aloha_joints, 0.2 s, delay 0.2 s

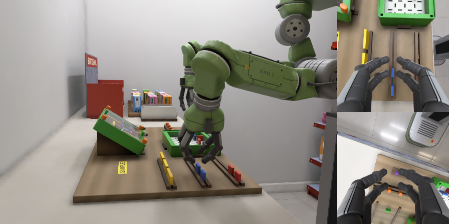R joints 20 -23 97 40 120 148 -10, 460 -334 115, 0 0 -100, -34 94 0, 23, tips 18 -20 147, 18 19 146, -18 19 147, -18 -19 147. L joints 12 6 67 30 76 -135 44, 565 194 67, 0 -42 -91, -100 1 0, 15, tips 18 15 147, 18 -15 147, -18 -16 147, -18 16 147. Torso joints 742. Base. Camera 749 858 277, -16 -98 -15, -99 16 2
[0.210, 0.099, 1.173, 0.516, 1.325, -2.356, 0.773, 0.12, 0.018, 0.015, 0.147, 0.018, -0.015, 0.147, -0.018, -0.016, 0.147, -0.018, 0.016, 0.147, 0.347, -0.401, 1.685, 0.690, 2.086, 2.589, -0.178, 0.18, 0.018, -0.020, 0.147, 0.018, 0.019, 0.146, -0.018, 0.019, 0.147, -0.018, -0.019, 0.147, 0.742, 0.000, 0.000, 0.000]

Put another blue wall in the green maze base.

[0.211, 0.098, 1.163, 0.520, 1.318, -2.347, 0.764, 0.12, 0.018, 0.015, 0.147, 0.018, -0.015, 0.147, -0.018, -0.016, 0.147, -0.018, 0.016, 0.147, 0.347, -0.401, 1.685, 0.689, 2.086, 2.589, -0.178, 0.19, 0.018, -0.020, 0.147, 0.018, 0.020, 0.146, -0.018, 0.020, 0.146, -0.018, -0.020, 0.146, 0.742, 0.000, 0.000, 0.000]
